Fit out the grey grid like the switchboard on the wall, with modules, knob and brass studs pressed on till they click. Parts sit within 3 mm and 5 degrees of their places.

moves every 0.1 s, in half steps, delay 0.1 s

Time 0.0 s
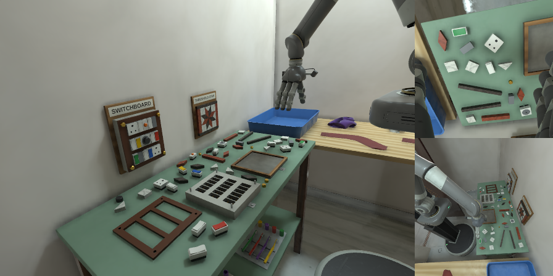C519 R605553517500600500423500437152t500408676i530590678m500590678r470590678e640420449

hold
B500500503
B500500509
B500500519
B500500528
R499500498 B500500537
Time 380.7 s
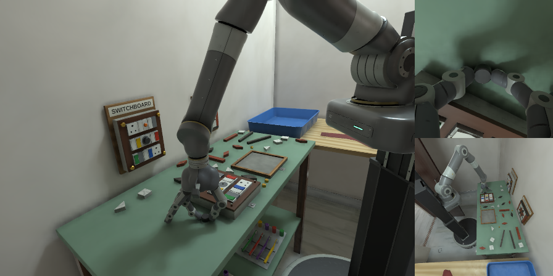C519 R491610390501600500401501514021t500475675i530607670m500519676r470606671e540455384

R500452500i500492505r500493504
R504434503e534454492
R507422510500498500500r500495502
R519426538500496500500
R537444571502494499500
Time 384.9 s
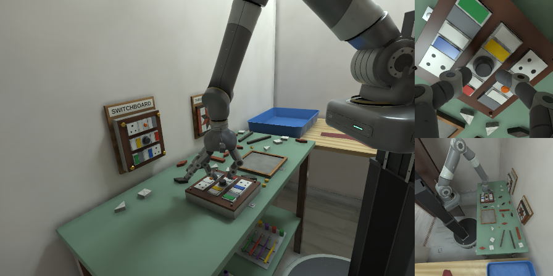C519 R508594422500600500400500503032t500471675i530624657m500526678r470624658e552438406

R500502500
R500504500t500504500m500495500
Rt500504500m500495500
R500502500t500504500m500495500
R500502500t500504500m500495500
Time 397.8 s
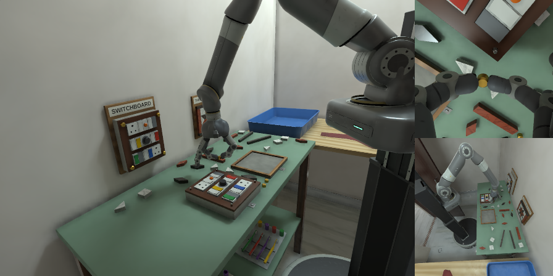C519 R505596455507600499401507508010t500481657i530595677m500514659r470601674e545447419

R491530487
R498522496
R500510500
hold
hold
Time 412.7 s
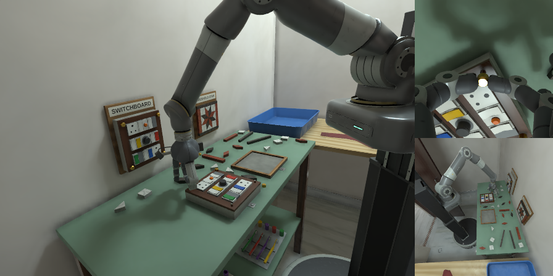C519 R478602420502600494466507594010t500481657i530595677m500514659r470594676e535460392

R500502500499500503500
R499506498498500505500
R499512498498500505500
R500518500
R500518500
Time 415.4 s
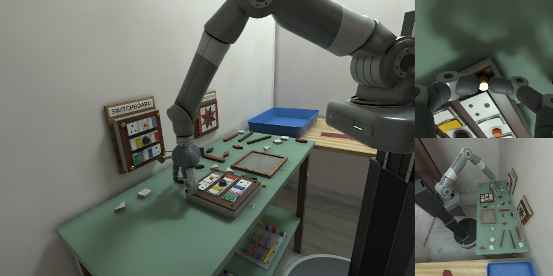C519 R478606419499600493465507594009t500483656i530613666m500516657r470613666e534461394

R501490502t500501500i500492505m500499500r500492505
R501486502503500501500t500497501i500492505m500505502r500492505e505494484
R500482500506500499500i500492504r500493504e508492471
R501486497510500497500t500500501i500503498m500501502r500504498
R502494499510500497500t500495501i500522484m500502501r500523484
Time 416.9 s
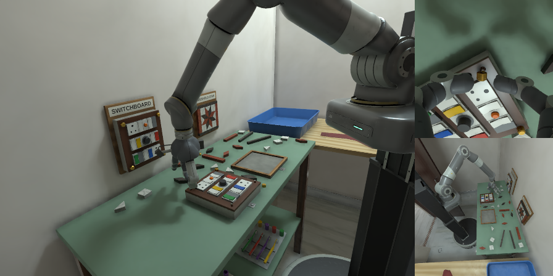C519 R478596420500600500465500594024t500475658i530623659m500523660r470624658e539455387

R504436500
R511452499
R515474499
R510496502
R501510502
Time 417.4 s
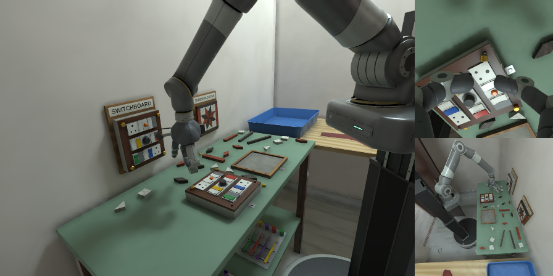C519 R481584420500600500465500594024t500475658i530623659m500523660r470624658e545448386

hold
hold
Ri500503497
hold
R500498500
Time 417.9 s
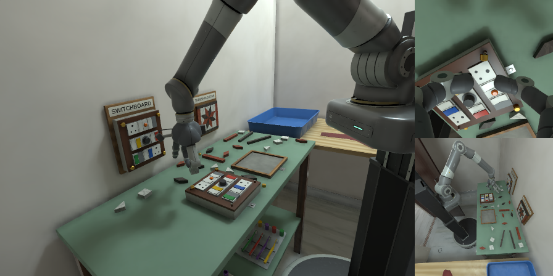C519 R481585420500600500465500594025t500475658i530623659m500523660r470624658e544448386

R500492500
R503488501499500503500
R505490502497500513500
R510494502495500522500
R513498503494500529500
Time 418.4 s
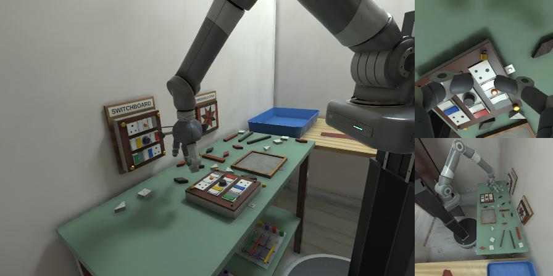C519 R481583420494600498465499594025t500475658i530622659m500523660r470624658e548443389

R514502502494500534500
R513506503494502528500
R506510504495502518500
R503512501498500510500e504496540
R502512499499500507500e502500532
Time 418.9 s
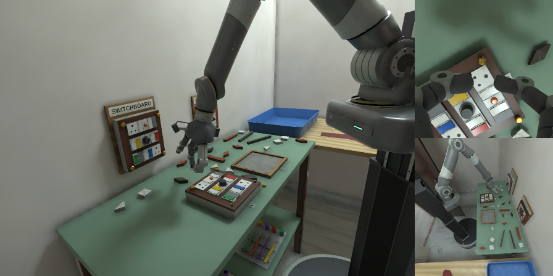C519 R483585421471595494467495594025t500475658i530622659m500523660r470624658e554436405

R504518500497500508500e502504555
R505522502498500510500
R504518503498500510500
R504508503497500508500
R501514502498500505500
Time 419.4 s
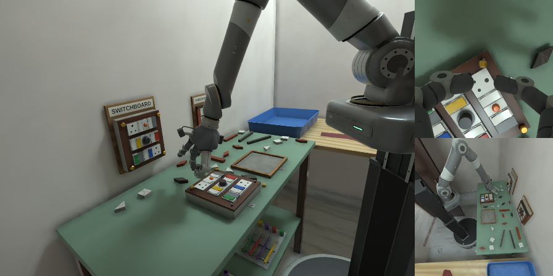C519 R484590421464593494467493594025t500475658i530622659m500523660r470624658e556438426

R500532500
R495532498e496540573
R493520499e496528546
R496508500e498514519
Re499504507
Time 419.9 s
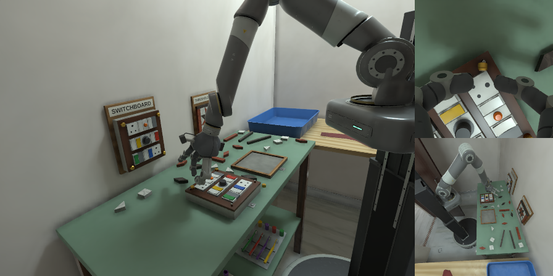C519 R484596421462592493467494594025t500475658i530622659m500523660r470624658e555445441

Re501500502
Re500500500
Re500500500
Re500500500
hold
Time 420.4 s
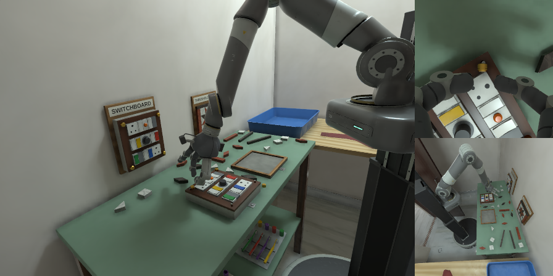C519 R483596421462592493467494594025t500475658i530622659m500523660r470624658e555446441

R497502499
R495506498
R490516498
R485524496
R483528497
R487528497
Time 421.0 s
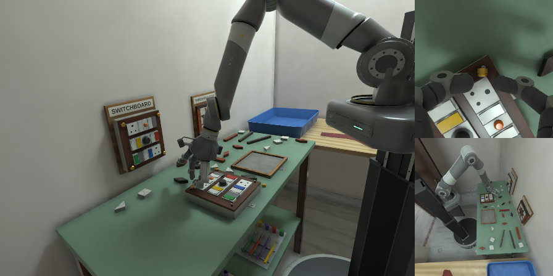C519 R481600420462592493467494594025t500475658i530622659m500523660r470624658e551451442

R495522498
R498514501
R500508500
hold
hold
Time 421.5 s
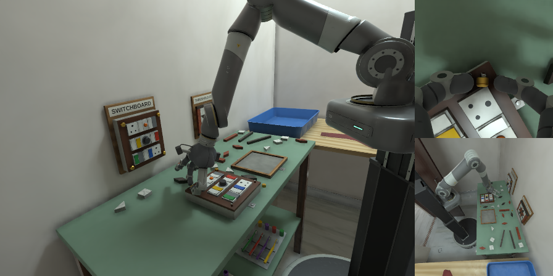C519 R480605420462592493467494594025t500475658i530622659m500523660r470624658e550455446

hold
R500500500t500505500i500502498m500495500
R500502500
Rm500495500
R500502500t500503500i500503497m500495500
R500504500t500503500m500495500
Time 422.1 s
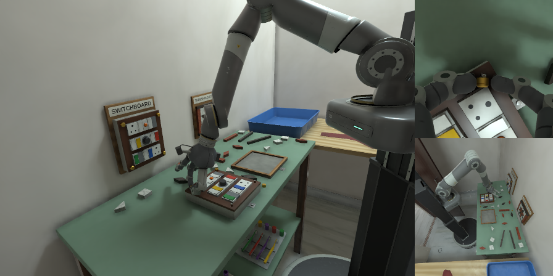C519 R480605420462592493467494594016t500479658i530621660m500518660r470624658e550455446

Rm500495500
Rt500498501m500499500
R500506500t500500499i500502498m500496497r500499500
Rt500503498i500499501m500492495r500496504
R500504500t500505498i500495504m500490495r500492507
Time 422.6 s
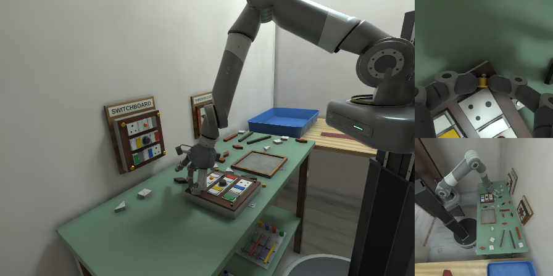C519 R480605420462592493467494594011t500480657i530620661m500515660r470622660e550456446

R503496501i500492506m500492496r500492506
R505486502t500506498i500492506m500491496r500491506
R510466502t500505498i500492506m500493497r500493505
R516456501t500503500i500492505m500496499r500492505
R519474497503498496500t500502500i500496503m500497499r500492505
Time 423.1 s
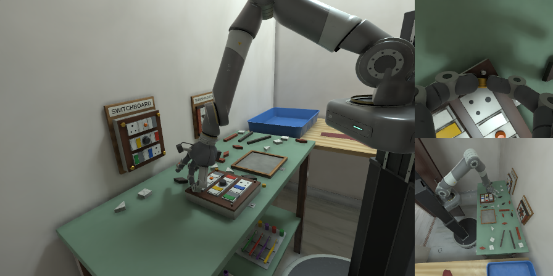C519 R481600420462592493467494594009t500481657i530611668m500513659r470611668e553449443

R511494495504496494500i500499500r500495503
R494492492505496496500t500503499i500499500m500495498r500495502
R489486492505498497500i500501499m500496498r500496502
R494492492505498496500t500503498m500495497r500496502e475486367
R496496493506496495500m500496498r500496502e479496370
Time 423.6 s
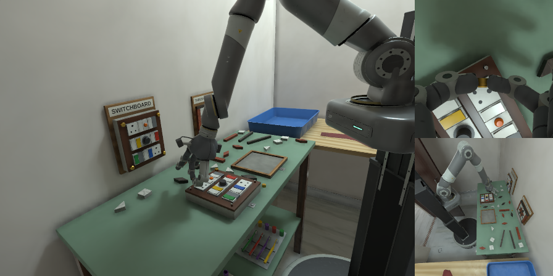C519 R482596419465594495464492593010t500481658i530603673m500514660r470602673e548443417

R494488492506496495500t500502499r500498501e490500380
R494484492507496496500i500506496e497500408
R496488493507496496500
R497492495506496495500
R496494491506496495500r500501499e501506457
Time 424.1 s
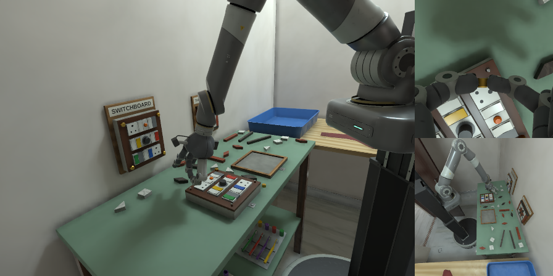C519 R481593417469595498460489591010t500481657i530607671m500514660r470599674e547443394

R491496482510492488500e498516436
R488496475514488484500e494528411
R485498469517484480500t500503499e496536406
R485498469519484480500t500504498i500502498m500494497r500498501e496542411
R484500468520484477500t500503498i500502499m500496498r500497502e496552411
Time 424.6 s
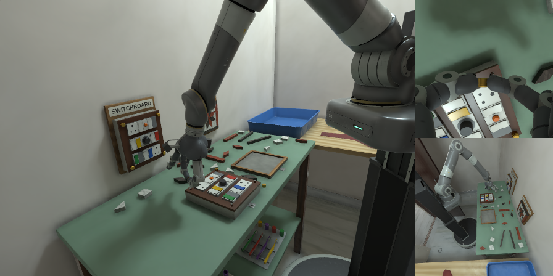C519 R478592411482598507449485584010t500481657i530607671m500514660r470600674e546450373

R474504452524476466500t500502499i500503498r500498501e489580405
R467512438528468457500t500503498m500494497
R467528438527468455500t500504498i500503498m500493497r500498501
R473546449523474460500t500505498i500501499
R485558469513484476500m500491496r500498501
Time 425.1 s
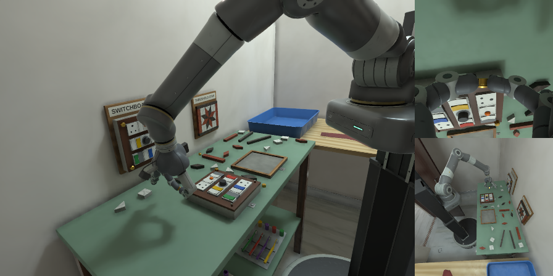C519 R471596397512595529425490565009t500481657i530608671m500514660r470597675e540477355

R497558488504494489500t500506497m500491495r500498501
R502542499
R500526500t500505498i500503498m500493497
R500514500t500503499i500504497m500496498
Ri500505496r500502499
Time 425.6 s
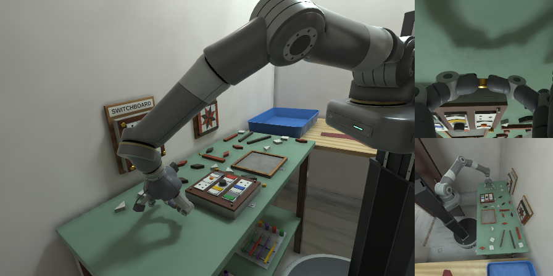C519 R470608394518593533421494561009t500482657i530604673m500513660r470595676e537487355

Ri500506496m500495498r500503498
Ri500507495r500504498
Ri500503498r500505498
Ri500503498r500507496
Rr500507496
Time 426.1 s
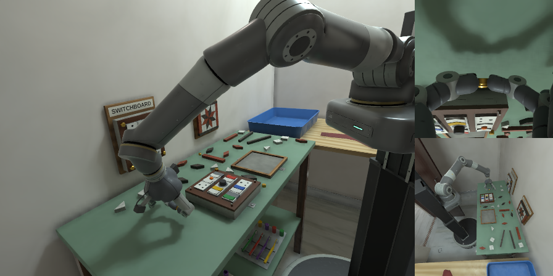C519 R470608394518593533421494561009t500481657i530603673m500514660r470600674e537487355

Ri500503498r500507496
Rr500507496
Rr500507496
Rr500507496
Ri500503498r500507495
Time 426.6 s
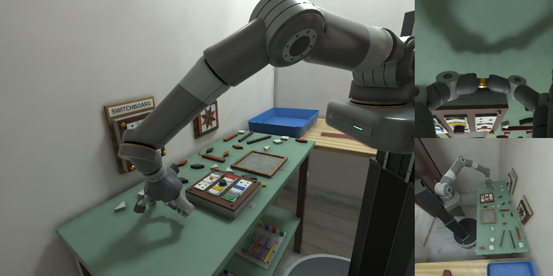C519 R470608394518593533421494561009t500481657i530602674m500514660r470610668e537487355

hold
hold
R500502500
R500506500
R500510500
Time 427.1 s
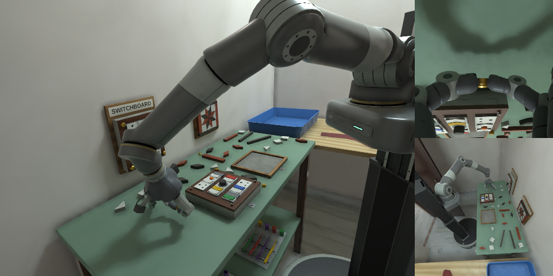C519 R470608394518593533421494561009t500481657i530602674m500514660r470616664e537488355

R500514500
R500520500
R500524500
R500522500
R502522499499498498500i500503498r500506495
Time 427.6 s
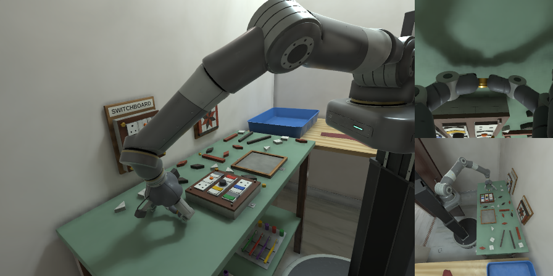C519 R470612394517593533422492562009t500481657i530604673m500514660r470616664e536490355

R500522500i500503498
R500520500i500503498
Ri500503498r500503498
Ri500503498
Ri500503498r500502499
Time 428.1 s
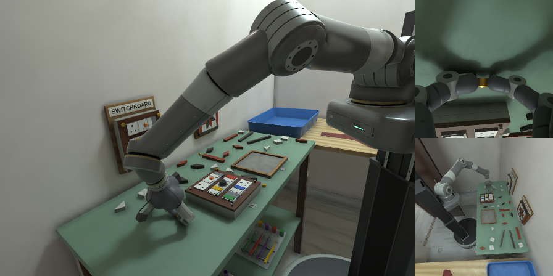C519 R469614394514593534421489561009t500481657i530612667m500514660r470623658e537491354

hold
Ri500502498r500503497
Rt500502499i500502499m500496498r500502498
Rt500501500i500499500m500498499r500500499
Rt500499500i500499501m500501500r500501500
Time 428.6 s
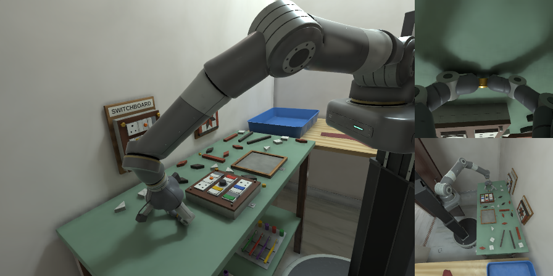C519 R470615394516593534421491561009t500482657i530618663m500514661r470624658e536492355

Rt500497500m500502500
Rt500496500i500495504m500503499r500502498
Rt500495501i500498501m500504500
Rt500492502i500501499m500508500
Rt500492502m500506500
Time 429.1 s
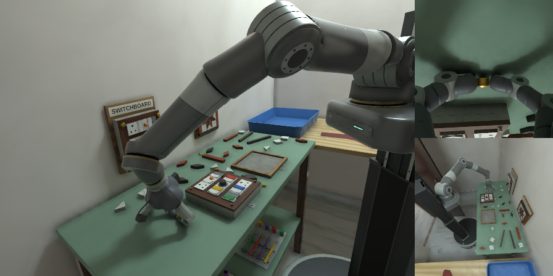C519 R469615394516593534421492561017t500479656i530618663m500518660r470624658e536492355

Rt500492502i500499500
Rt500492502i500507494
Ri500508493
Ri500508492
Rt500495503
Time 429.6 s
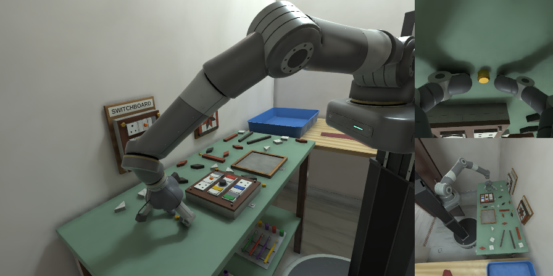C519 R469615394517593533421493561028t500473656i530623658m500523660r470624657e536492356

Ri500502498
Rt500496504i500504497
Ri500503498
R504500498t500497504
R503490496
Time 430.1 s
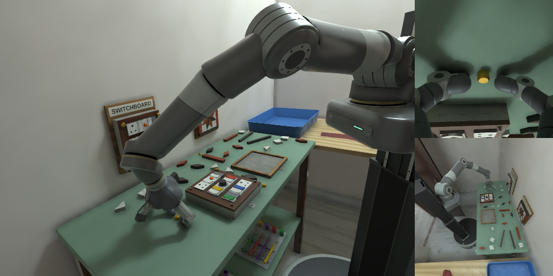C519 R469615394518593533421494561028t500472657i530626656m500523660r470624657e535492356

R498474492t500498503
R495454489t500502501
R496432491499504503500t500505498
R496420497496508506500
R499434503486522516500e518428509
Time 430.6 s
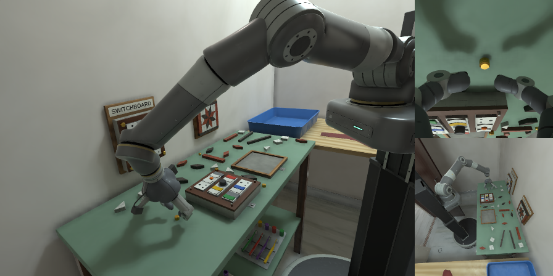C519 R469603392517593532422493562028t500472660i530624658m500523660r470624657e539481355

R501458506474538524500t500502499e514426524
R503480510470542526500
R501494511471540523500
R501506506477532516500
R502516504483520511500
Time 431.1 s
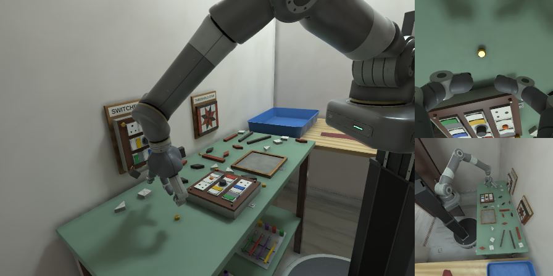C519 R469595394503600506449496586026t500474658i530624658m500523660r470624657e541466364

R501520502491510504500
R500518500
hold
R500504500
hold
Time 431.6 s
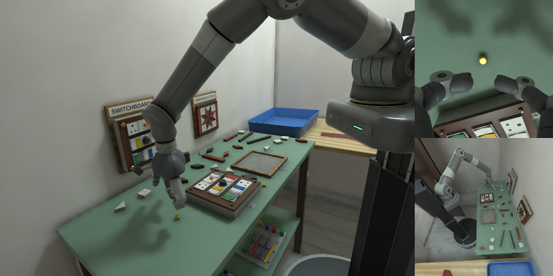C519 R469599394500600500455500589026t500474658i530624658m500523660r470624657e539466366

hold
R500506500
R500512500
R500522500
R499532498
R499542498
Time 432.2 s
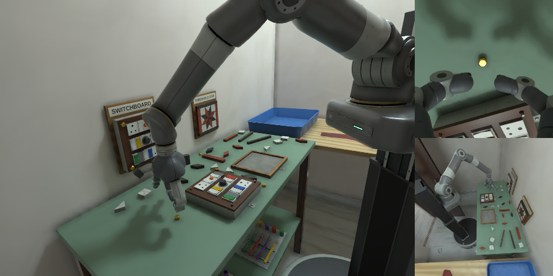C519 R468603393500600500455500589026t500474658i530624658m500523660r470624657e537469367

R500548500
R500544500
R500538500
R500524500
R500514500
